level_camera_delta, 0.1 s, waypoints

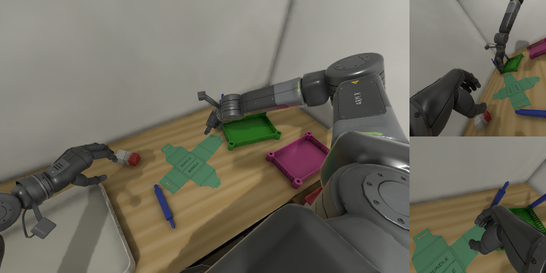R 14 581 569, -42 91 -5, 22 15 96, 40, tips 15 19 124, 21 74 126, 4 74 126, -13 75 121, -27 77 110. L -265 454 292, 30 83 47, -42 55 -72, 40, tips 15 -20 124, 21 -74 125, 4 -74 125, -12 -75 122, -27 -77 109. Base. Head -36 48. Camera 695, 0 74 67, 100 0 0

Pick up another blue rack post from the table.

R500500500500499500501t500500500l500500500 L526535498504507518501t500500500i500500499m500500500r500500500l500500500 B500500500 E503499
